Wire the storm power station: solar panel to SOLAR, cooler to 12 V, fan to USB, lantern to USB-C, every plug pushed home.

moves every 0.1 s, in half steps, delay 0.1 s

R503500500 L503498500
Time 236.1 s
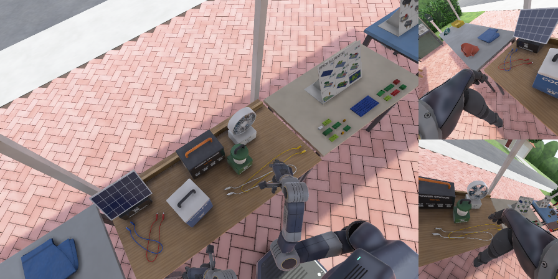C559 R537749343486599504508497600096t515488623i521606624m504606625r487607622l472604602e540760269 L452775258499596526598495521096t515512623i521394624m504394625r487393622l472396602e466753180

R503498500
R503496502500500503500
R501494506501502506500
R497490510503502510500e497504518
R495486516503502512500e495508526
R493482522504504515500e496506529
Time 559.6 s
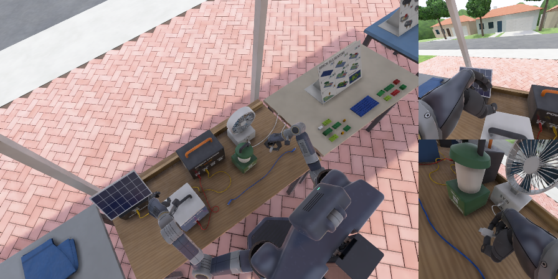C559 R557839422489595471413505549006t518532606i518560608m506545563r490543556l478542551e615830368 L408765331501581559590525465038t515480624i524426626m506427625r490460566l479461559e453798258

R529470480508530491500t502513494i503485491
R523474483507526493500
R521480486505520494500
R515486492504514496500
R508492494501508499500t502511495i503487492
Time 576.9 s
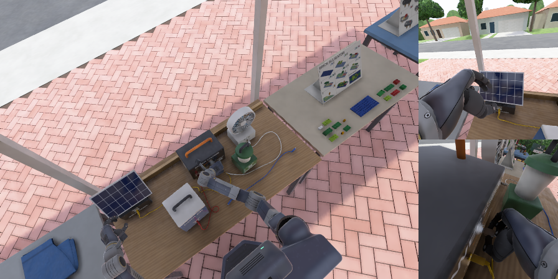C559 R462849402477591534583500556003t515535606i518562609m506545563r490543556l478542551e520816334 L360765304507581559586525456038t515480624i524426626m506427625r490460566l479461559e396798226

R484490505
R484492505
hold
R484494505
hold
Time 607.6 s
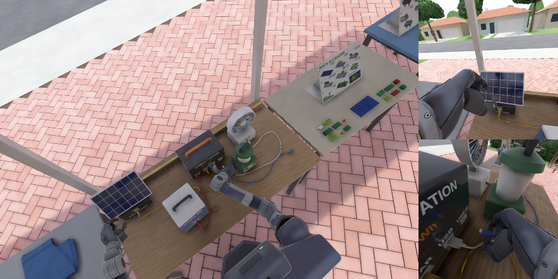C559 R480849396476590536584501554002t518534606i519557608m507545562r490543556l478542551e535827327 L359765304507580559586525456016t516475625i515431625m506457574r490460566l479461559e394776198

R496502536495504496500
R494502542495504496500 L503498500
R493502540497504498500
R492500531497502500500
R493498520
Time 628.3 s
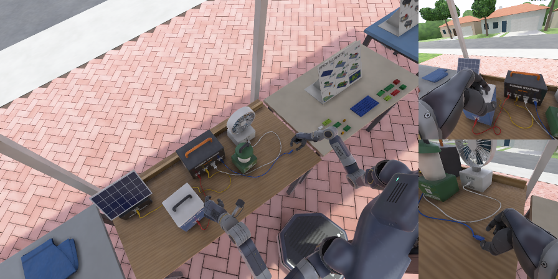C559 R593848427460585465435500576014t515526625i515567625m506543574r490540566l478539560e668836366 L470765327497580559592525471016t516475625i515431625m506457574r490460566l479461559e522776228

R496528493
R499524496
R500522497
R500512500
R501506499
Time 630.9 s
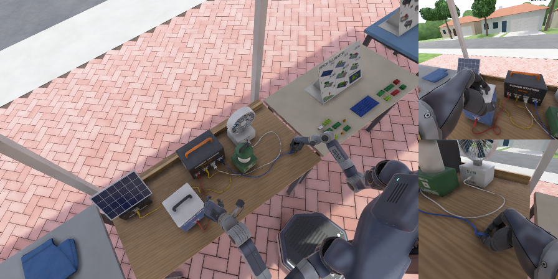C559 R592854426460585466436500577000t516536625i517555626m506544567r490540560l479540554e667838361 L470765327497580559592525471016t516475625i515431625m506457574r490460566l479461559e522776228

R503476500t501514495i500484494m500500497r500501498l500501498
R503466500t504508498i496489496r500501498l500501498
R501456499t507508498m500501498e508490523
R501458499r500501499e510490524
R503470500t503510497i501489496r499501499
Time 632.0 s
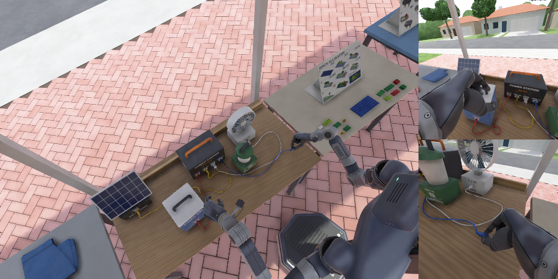C559 R592843426459585466436500577000t517536625i516555626m506545563r490542556l478542551e668836367 L470765327497580559592525471016t516475625i515431625m506457574r490460566l479461559e522776228

Lt499515501i499483502
Lt500527500i500471500
Lt500531498i501470497
Lt500523497
hold
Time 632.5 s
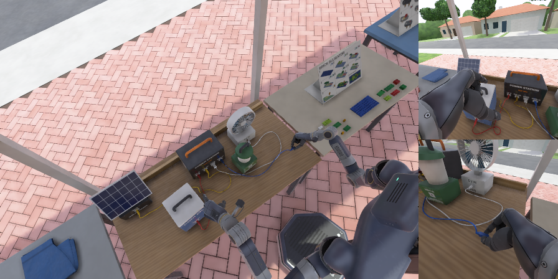C559 R592843426459585466436500577000t517536625i516555626m506545563r490542556l478542551e668836367 L470765327497580559592525471061t515504625i515399625m506457574r490460566l479461559e522776228

hold
hold
hold
Rt500511497r500501500
hold
hold
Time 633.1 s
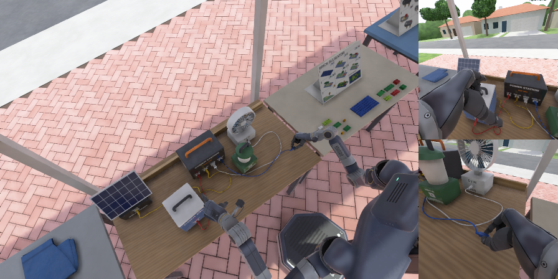C559 R592843426459585466436500577000t517536625i516555626m506545563r490543556l478542551e668836367 L470765327497580559592525471071t515512623i515395624m506457574r490460566l479461559e522776228

hold
R492494494503494503500 L515510510500498494500t501488501i500513501
R480488488506488506500 L531522523500496486500t501484500i500517498
R469482483510482507500 L545536537499494479500t500485497i500515495
R459476478513476510500 L553546546499494473500t499489491i500513484e487502524
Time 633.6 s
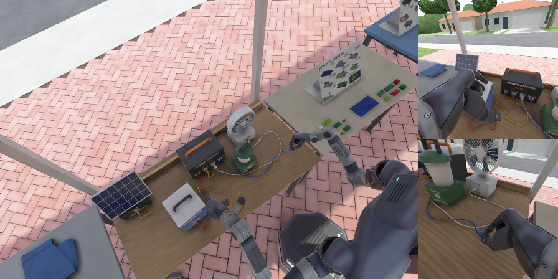C559 R589841424459585466431496573000t517536625i516555626m506545563r490543556l478542551e668835367 L474769330502580559594518472050t516499624i515410624m506457574r490460566l479461559e521776229

R452474474514472512500 L560550550500494469500t500488484i501512485e485504528
R451474472513472513500 L563552550500492469500t501490486i501511489e485508531
R449472471513472513500 L563554553500492469500t501488491i501510497e484512541
R449472471514470514500 L563554553500492469500t501489497i501505500e485514542
R451474470514470514500 L564554552499492467500t501495499i501505500e485514545
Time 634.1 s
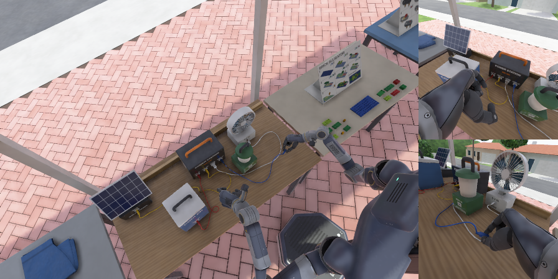C559 R575834417460585466416480551000t517536625i516555626m506545563r490543556l478542551e666833373 L491783344520577560597491479023t516481607i517428608m506457574r490460566l479461559e518778237

R454476467511472514500t500512496i502488496 L564554552499492467500e488522545
R454476464510472516500t500511497i502489497 L563554550499494467500t500501500i500502500e491526548
R454478461511472517500 L564552549500494466500t500499500e494526545
R455480460510472516500t501510497i502489496 L564552546500492466500t500498500e497528542
R457480458508470517500 L562550543500492466500t500499499i500502499e501534544
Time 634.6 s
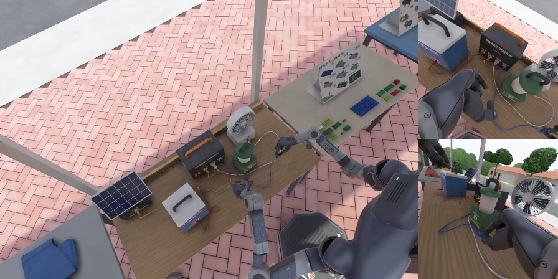C559 R561828408457583464410464523000t516536625i516555627m506545563r490543556l478542551e662830379 L509798359539568562591460486018t517477607i517432608m506457574r490460566l479461559e515784249

R458480457507470518500 L562548543500492466500t500498500i500499500e504536544
R460484456507472518500 L562548543502494467500t500499500i500499500e506534541
R460484456507472518500 L562548543502494467500e509536538
R460484456505472517500 L560550542500494466500e512538538
R464484460505476514500 L556546538500494469500
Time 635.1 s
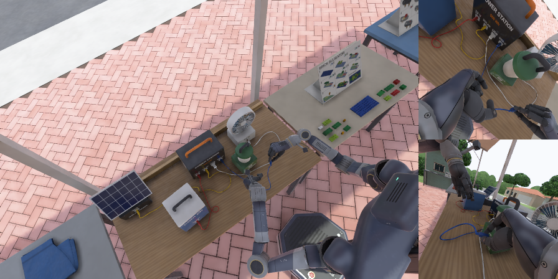C559 R549823396455579457414449495000t516536625i516555626m506545563r490543556l478542551e655827384 L526811371554552566574434492016t517475606i517431607m506457574r490460566l479461559e516794260

R472488466504480513500 L549538533500494475500
R481490474504484510500 L538526525500496483500
R487494484501490507500 L525518514500498489500
R496496493 L511508506502498493500
L504500501
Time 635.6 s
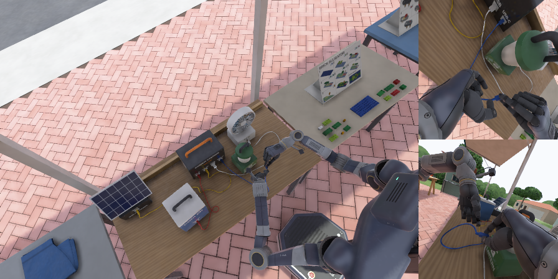C559 R542821389455576453421442481000t516536625i516555626m506545563r490543556l478542551e648825386 L536820378561541568561421494016t517475606i517431607m506457574r490460566l479461559e520802267

L501498499500500500500
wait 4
L500498497
hold
hold
hold
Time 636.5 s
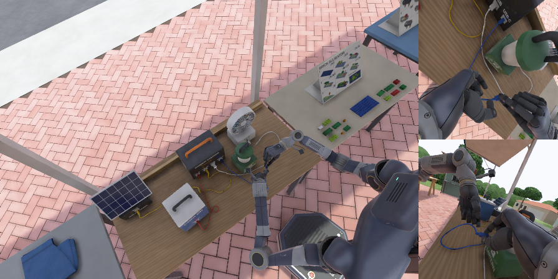C559 R542821389455576453421442481000t516536625i516555626m506545563r490543556l478542551e648825386 L536819378561541568560420494016t517475606i517431607m506457574r490460566l479461559e520802267

L508506506506500503500
L515512513513500504500
Rt502511497 L520516520517498506500e516526496
L522516523518498507500e517526497
L524514524514498506500e514522506
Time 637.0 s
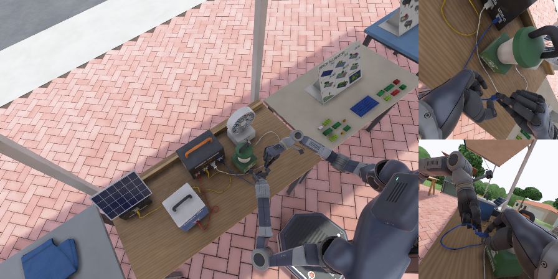C559 R542821389455576453421442481000t516536625i516555626m506545563r490543556l478542551e648825386 L539822382559536572563424487016t517475606i517431607m506457574r490460566l479461559e522806267

L522512523508498503500
L520510520503500500500r500500501
L515508516
L510502510
hold
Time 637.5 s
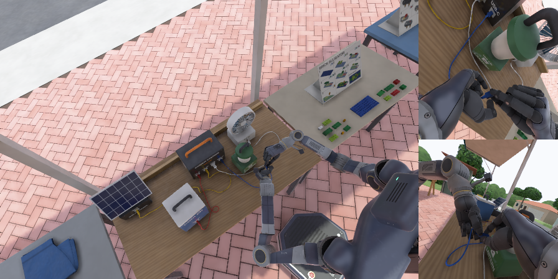C559 R542821389455576453421441481000t516536625i516555626m506545563r490543556l478542551e648825386 L544825388558533574564425483016t517475606i517431607m506457574r490460566l479461559e525810270

L501498499
Rt503511496 Lr501500501
hold
R500500497
hold
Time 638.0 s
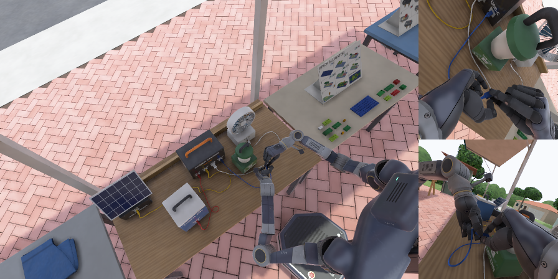C559 R542821389455576453421442481000t517536625i516555626m506545563r490543556l478542551e648825386 L544825388558533574564425483016t517475606i517431607m506457574r491460566l479461559e525810270

hold
Lt500495500i500505500r499500500
hold
Li501505500
Lt501499500i501505500
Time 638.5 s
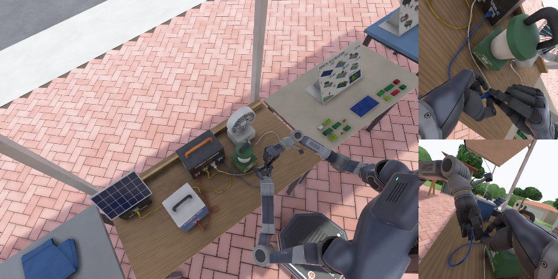C559 R542821389455576453421442481000t517536625i516555626m506545563r490543556l478542551e648825386 L544825388558533574564425483010t517471607i517435608m506457574r490460566l479461559e525810270

Lt500503500i500505500
Li500505500
Li501505500
Li501505500
Li501505500
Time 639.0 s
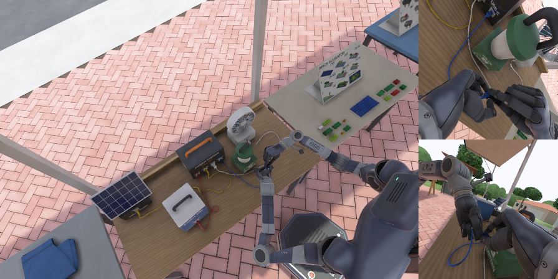C559 R542821389455576453421442481000t517536625i516555626m506545563r490543556l478542551e648825386 L544825388558533574564425483009t517474607i519442608m506457574r490460566l479461559e525810270

Li500503500
Lt500496499i500503498r500500499
Lt501490497i501507495m500500497r500500497l500499498
Lt502486494i503512492l501500497
Lt501487494m500500497r500500497l501500497
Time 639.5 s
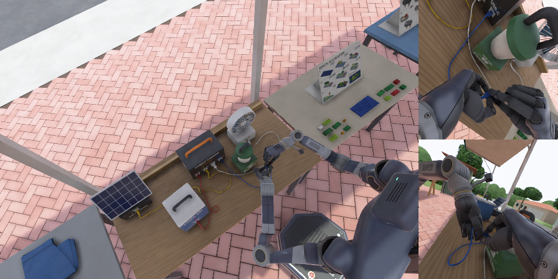C559 R542821389455576453421441481000t517536625i516555626m506545563r490543556l478542551e648825386 L544825388558533574564425483004t518470606i519445607m506456572r490460564l479461558e525810270

Lt501488494i503513493m500500497r500500497l501499498
Lm500500497l501500498
Lt501487493i503514492m500500497r500500497l500500498
Rt503512497i502488496 Lt501486492i504516491m500500497l500500498
Rt503514496i502486495 Lm500500497r500499497l500500498
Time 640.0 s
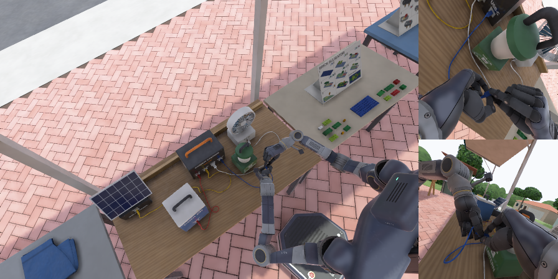C559 R542821389455576453421441481000t516536625i516555626m506545563r490543556l478542551e648825386 L544825388558533574564425483002t518468607i519445608m507456568r490460561l479461555e525810270

Rt503516495i502484494 Lt501486492i504517490m500500497r500499497l500499498
Rt504518493i503482493 Lm500500497l500499498
Rt504516494i503484494
Rt503518493i503483493 Lm500500497r500499499l500499499
Rt502512496i502488496
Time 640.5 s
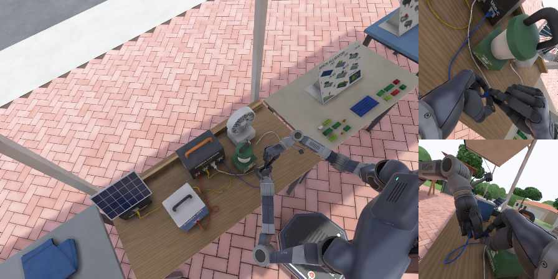C559 R542821389455576453421441481000t517536625i516555626m506545563r490543556l478542551e648825386 L544825388558533574564425483002t518467607i519445609m507455565r490459557l478459552e525810270

Rt500503499i500497499
Rt500499500i500501500 Lr500499499
Rt500498500i499502500
Rt501497500i500503500
Rt500495500i499507500m500500501r500500501l500500501
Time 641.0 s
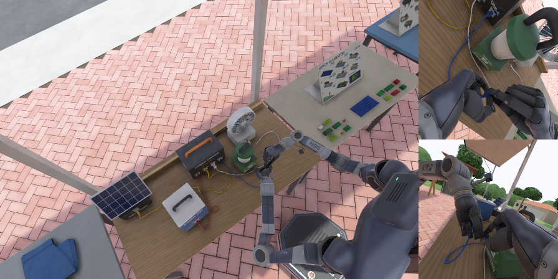C559 R542821389455576453421441481002t516534625i516557626m506545563r490543556l478542551e648825386 L544825388558533574564425483002t518467607i519445609m507455564r490458556l478459551e525810270

Rt500488499i499513499m500500504r500498503
Rt499490499i499510499m500499504r500499503l501498505
Rt499496500m500499508r500498506l500499503
Rr500500504l501497504
Rm500501504r500500504l501498503
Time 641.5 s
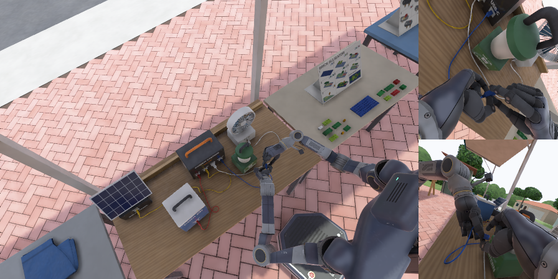C559 R542821389455576453421441481018t515523624i515569625m506543570r490541561l478540555e648825386 L544825388558533574564425483002t518467607i519445609m507455564r490458556l478459551e525810270

Rm500500502r500500502l501499503
Rt500501500m500500502r500500502
Rr500500502
R504494501m500500502l500500501
R514478512r500499501
R524462522
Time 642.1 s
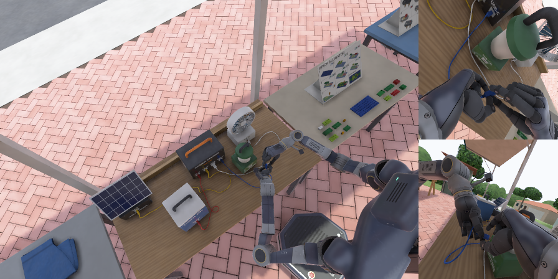C559 R542821389455576453421442481016t515525625i515569625m507543574r490541565l479539559e648825386 L544825388558533574564425483002t518467607i519445609m507455564r490458556l478459551e525810270

R529452527
R531450529
R525458523
R518470516
R508486506
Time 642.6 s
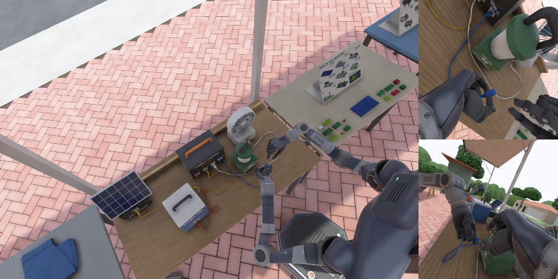C559 R549809396455576453421441481016t515525625i515569625m507543574r490540566l478538559e649821391 L544825388558533574564425483002t518467607i519445609m507455564r490458556l478459551e525810270

hold
R501498499
R501498499
R499498499503500500500t499506500i500495500 L501500499500500503500
R493494498508498500500t500506500i501490500 L500504500497496506500
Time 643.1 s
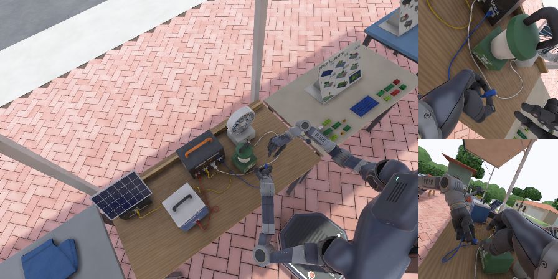C559 R550807397455576453421441481016t515525625i515569625m507543574r490540566l478538559e650820392 L544825388558534574564425483002t518467607i519445609m507455564r490458556l478459551e525810270

R487488498514496497500t500506500i501493500e491476523 L500508500494494511500
R480482497521496496500t500505500i500495500 L499514501491490517500
R473478498527496496500t500503499i500498499 L499518501488486520500
R469476497531496495500t500501500i500499500 L500522503487486524500e494484534
R467474498533496493500t500504499i500496499 L497524503484484527500e494482540
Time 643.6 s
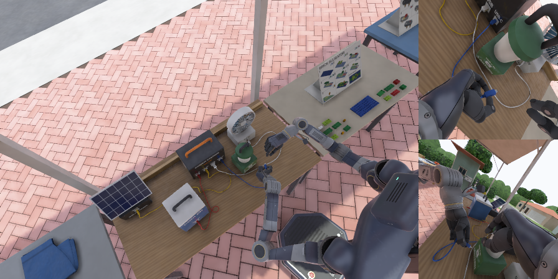C559 R545804398459585466420449468003t515534624i516559625m507543574r490540566l478538559e646814398 L543830388546547576575434495002t518467607i519445609m507455564r490458556l478459551e524808274

R465474498534494495500t501510497i502490497m500500497r500500498l501501498 L496524501484482527500e498486544
R465476498534494495500t500501500i500501500m500500499r500500499l501501499 L497522500486482525500e502488545
R463480499534494495500t500501500i500500501r500500501l500500501 L496522499486482525500e505488545
R460482499534494495500t500506498i500496498m500500499r500500499l500500499 L494522497486482525500
R458484502534494495500t500498501i500502501m500500499r500500499l500500499 L492522497486480525500
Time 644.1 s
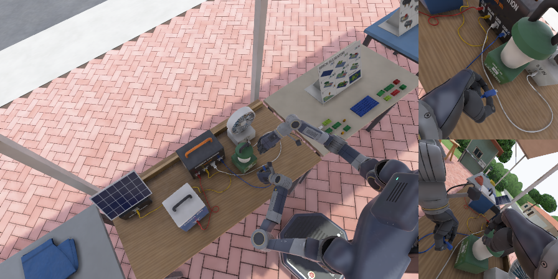C559 R535798399466594493420467450000t515538624i516557625m507543573r490540565l479539559e636800404 L541837389520565573588455516002t518467607i519445609m507455564r490458556l478459551e524805285

R456486504534496495500m500500501r500500501l500500501 L490524496486480525500
R453490506534496495500i499505502 L487524493484480524500
R450492506534494495500 L487522490484480524500e516492545
R453494506533494496500 L487520487484480524500e516490545
R460502505528496498500 L486518488483482522500
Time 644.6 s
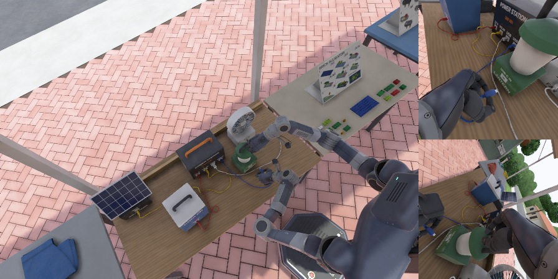C559 R522796402471593521422490438000t515536624i516558626m507543574r490540566l478539560e624786405 L536844387490576564590480538002t518467607i519445609m507455564r490458556l478459551e528803297

R472516502521496499500 L489516489486484520500
R483528503513498499500 L490512490488486517500
R494532500506500500500 L494508491491490511500
R501530499503500500500 L497506494493494507500
R501524499 L499504496494496506500
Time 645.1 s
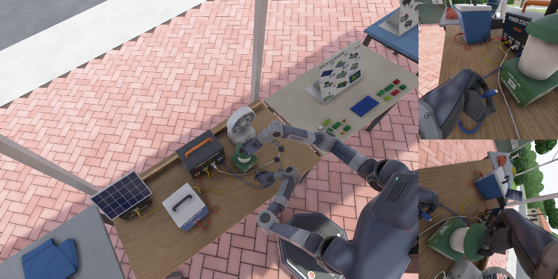C559 R516802404472590534423500436000t515536624i516559626m507543574r490540566l478539560e619784402 L532848384471580552587499550002t518467607i519445609m507455564r490458556l478459551e533802305

R501518499 L499502496496496504500
R503514497
R503508497
R501508499
Rt501499500 L500500500
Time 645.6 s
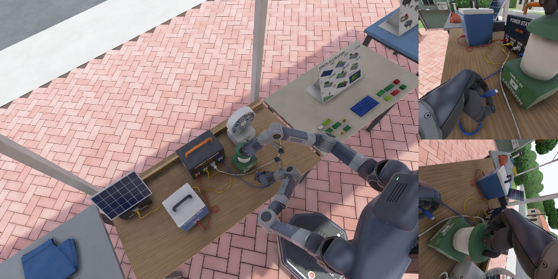C559 R516805404472590534423500436000t514536624i516559626m507543574r490540566l478539560e620786402 L532848383468581550585502552002t518467607i519445609m507455564r490458556l478459551e534802307

hold
Rt502499500
hold
hold
hold
Rt503499501
hold
hold
hold
Rt504499500
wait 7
Rt503500501
hold
hold
hold
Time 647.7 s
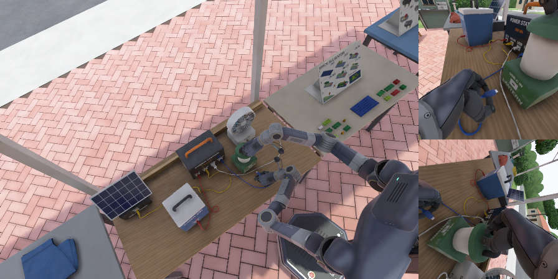C559 R516805404472590534423500436000t515536625i516559626m507543574r490540566l478539560e619786402 L532848384468581550585502552002t518467607i519445609m507455563r490458556l478459551e534802307

hold
Rt502499500
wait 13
Rt501499500
hold
hold
hold
hold
hold
hold
hold
hold
Rt501500501
hold
hold
hold
hold
hold
hold
Rt501499500
hold
hold
hold
hold
hold
hold
hold
hold
hold
hold
hold
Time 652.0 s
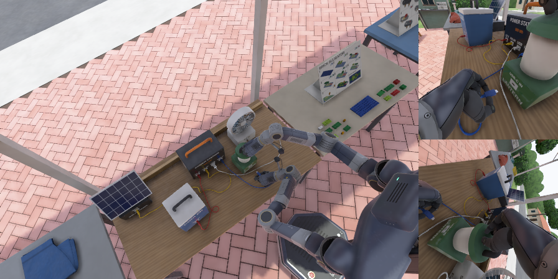C559 R516805404472590534423500436001t515535624i516558626m507543574r490540566l478539560e619786402 L531848384468581550585502552002t518467607i519445609m507455563r490458556l478459551e534802307

hold
hold
Rt501499500
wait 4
Rt502499500
hold
hold
hold
Rt502500500
hold
hold
hold
Rt501501501
Rt500501500i500498499
Rt500506499i501493498m500500498r500500498l501500499
Rt500507498i501492498m500500497r500500497l501501497
Ri501494498m500500497
Rt501505499i500499500m500500497r500500497l501500497
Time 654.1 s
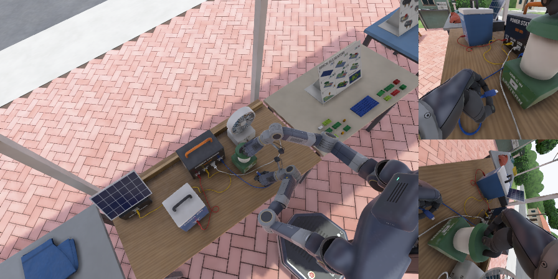C559 R516805404472590534423500436000t515537624i517552624m507543572r490540564l479539558e619786402 L532848384468581550585502552002t518467607i519445609m507455563r490458556l478459551e534802307

Rt501503499i500502500m500500497r500500497l500500498
Rt500498501i499507502m500500502r500500502l500500502
Rt500497501i499508502m500499504r500500502l500500504
Rt500497501i498508502
Ri498507502m500500502r500500502
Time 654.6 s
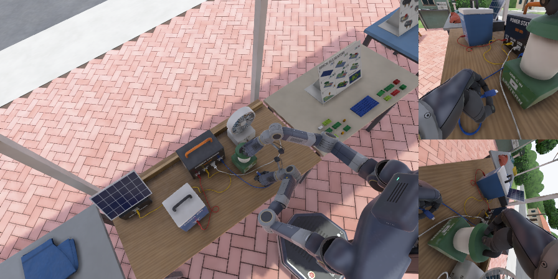C559 R516805404472590534423500436000t515536624i516556625m507543573r490540564l479539559e619786402 L532848384468581550585502552002t518467607i519445609m507455563r490458556l478459551e534802307

Ri499504501
Ri500499500
hold
Ri500497499
hold
Ri500499500
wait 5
Rt501498501
hold
hold
Rt501498500
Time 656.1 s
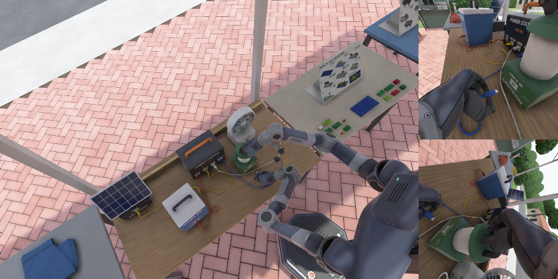C559 R516805404472590534423500436001t515535624i516558626m507543574r490540566l479539560e619786402 L531848384468581550585502552002t518467607i519445609m507455563r490458556l478459551e534802307

hold
hold
hold
hold
Rt501499501
hold
hold
Rt501499500
hold
hold
hold
hold
hold
Ri500501500
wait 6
Rt501500501
hold
hold
hold
hold
Rt501499500
hold
hold
hold
Rt501499500
hold
hold
Rt501499500
hold
Rt501499501
hold
hold
L499500501
L489502511
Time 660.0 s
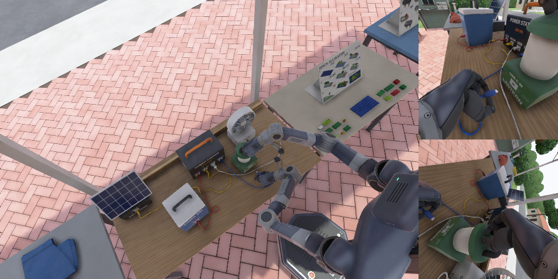C559 R516805404472590534423500436000t515535625i516559626m507543574r490540566l479539560e619786402 L531848384468581550585502552002t518467607i519445609m507455563r490458556l478459551e534802307

L478504524501498499500
L476504529500496497500e508486523
L476502529
L478502527500498500500
Rt501498500 L483500520
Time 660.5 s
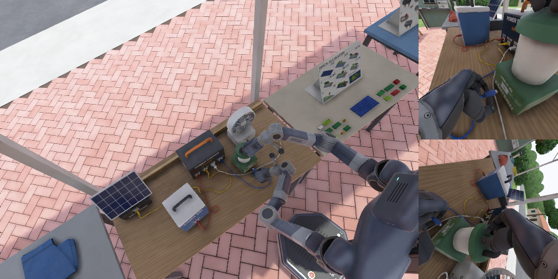C559 R516805404472590534423500436000t515536625i516559626m507543574r490540566l479539560e619786402 L526849390468581549584501554002t518467607i519445609m507455563r490458556l478459551e535800310

L490498510
hold
L499500499
hold
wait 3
L500502500
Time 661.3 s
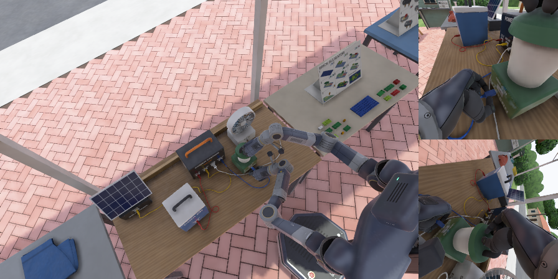C559 R516805404472590534423500436001t515535624i516558625m507543574r490540566l479539560e619786402 L524849392468581549584501554002t518467607i519445609m507455563r490458556l478459551e536800312

hold
L500500500
hold
hold
R500512500
R500516500
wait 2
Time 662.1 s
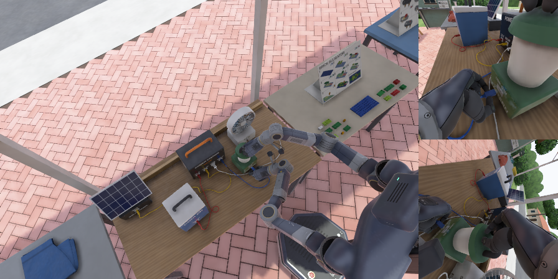C559 R516805403471589534423500436001t514535624i516558625m507543574r490540566l479539560e619787402 L524850393468581549584501554002t518467607i518445609m507455563r490458556l478459551e536800312

hold
Rt502499501 L496500504501500499500
L493498510
L491498511501500499500
Rt503499501 L493500510
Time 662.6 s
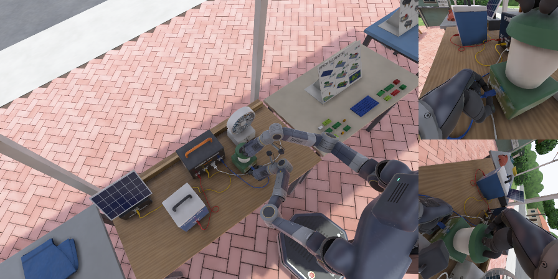C559 R516805403472589534423500436001t514535624i516559626m507543574r490540566l479539560e619787402 L523849394468581550584500554002t517467607i518445609m507455563r490458556l478459551e536799312

L494500506
hold
Rt504499500
hold
hold
